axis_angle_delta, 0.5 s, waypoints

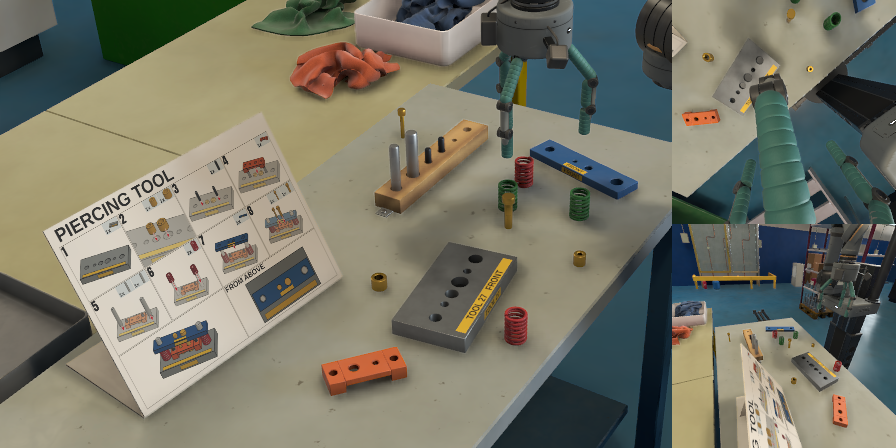R 330 271 300, 0 0 -100, 0 -100 0, 128. Base. Camera -315 1513 1081, 53 -65 -55, -80 -59 -8

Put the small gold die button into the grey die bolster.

position: 0.0 -0.2 -10.8
base: 0.0 0.0 0.0
